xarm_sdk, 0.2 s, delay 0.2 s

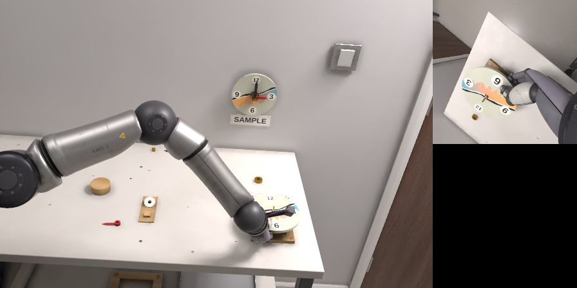R 138 -728 73, 82 -53 -22, -27 -1 -96, 0, tips 18 50 95, 21 64 106, 5 62 106, -8 34 55. Base. Camera -614 -349 830, 81 -24 -54, -24 -97 6
arm.set_servo_cartesian([138.4, -728.3, 72.9, -103.1, -8.5, -121.0])
arm.set_gripper_position(5)
arm.move_thumb(17.5, 50.2, 95.1)
arm.move_index(20.5, 64.3, 106.4)
arm.move_middle(5.3, 62.2, 106.3)
arm.move_ring(-8.2, 34.0, 55.2)
base.move(0.0, 0.0, 0.0)

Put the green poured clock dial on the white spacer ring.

arm.set_servo_cartesian([138.8, -727.6, 58.4, -103.1, -8.5, -121.0])
arm.set_gripper_position(0)
arm.move_thumb(19.0, 62.2, 85.9)
arm.move_index(19.6, 54.6, 105.2)
arm.move_middle(5.2, 55.5, 104.5)
arm.move_ring(-8.2, 34.0, 54.9)
base.move(-0.1, 0.0, 0.0)
